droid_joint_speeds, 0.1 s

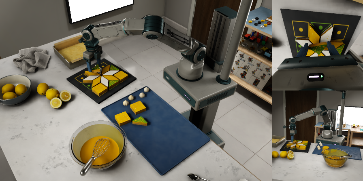R joints -9 48 -56 84 41 70 11, 584 -239 79, 0 0 -100, -90 -44 0, 66. Torso joints 510. Base. Camera 975 954 1004, -36 -65 -67, -87 49 1

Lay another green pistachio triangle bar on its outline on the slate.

[0.44, 0.29, 0.01, -0.52, 0.16, 0.17, 0.34, 0.42, -0.002, 0.000, 0.000, 0.00]
